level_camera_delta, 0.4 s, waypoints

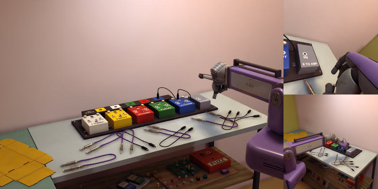R 369 681 1844, -4 98 18, 34 -15 93, 10, tips 17 27 104, 17 68 105, 6 36 87, -9 31 78, -18 32 70. Base. Camera 797, -1 34 94, 100 2 0

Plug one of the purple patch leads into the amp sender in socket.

R516578494499547534501t500500499i500500500m500501499r500500499l500500500 B500500500
